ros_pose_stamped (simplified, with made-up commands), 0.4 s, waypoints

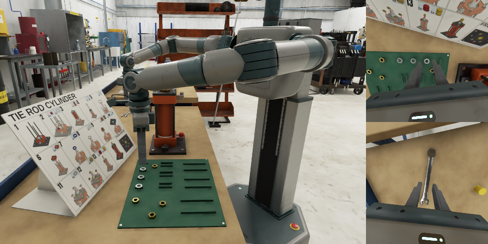R 483 -627 45, 0 0 -100, -66 76 0, 34. L 694 62 51, 0 0 -100, -34 -94 0, 33. Base. Camera 962 745 430, -50 -80 -33, -85 53 1
right_pose: {position: {x: 0.4832, y: -0.6269, z: 0.0450}, orientation: {x: -0.350, y: 0.937, z: 0.002, w: 0.001}}
right_gripper: {position: 0.0340}
left_pose: {position: {x: 0.6938, y: 0.0618, z: 0.0508}, orientation: {x: -0.985, y: 0.174, z: 0.001, w: 0.001}}
left_gripper: {position: 0.0332}
base: {forward: 0.0000, left: 0.0000, turn_left: 0.000}

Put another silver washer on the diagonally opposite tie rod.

right_pose: {position: {x: 0.4834, y: -0.6267, z: 0.0450}, orientation: {x: -0.350, y: 0.937, z: 0.002, w: 0.001}}
left_pose: {position: {x: 0.6938, y: 0.0624, z: 0.0185}, orientation: {x: -0.985, y: 0.174, z: 0.000, w: 0.001}}
